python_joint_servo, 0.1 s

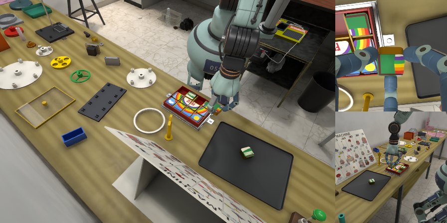R joints 7 18 121 3 31 -30, 381 -51 91, 1 1 -100, 94 34 1, 35, tips 0 -26 146, 22 13 146, -23 12 146. Torso joints 222. Base. Camera 850 -203 609, -63 -3 -78, -10 99 4
arm.servo_j([0.129, 0.312, 2.117, 0.056, 0.535, -0.528])
arm.gripper.move(0.035)
arm.move_thumb(0.000, -0.026, 0.146)
arm.move_index(0.022, 0.013, 0.146)
arm.move_middle(-0.023, 0.012, 0.146)
torso.move(0.222)
base.move(0.000, 0.000, 0.000)

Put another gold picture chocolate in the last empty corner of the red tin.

arm.servo_j([0.205, 0.279, 2.187, 0.070, 0.511, -0.284])
arm.gripper.move(0.021)
arm.move_thumb(0.000, -0.021, 0.144)
arm.move_index(0.014, 0.008, 0.143)
arm.move_middle(-0.015, 0.009, 0.143)
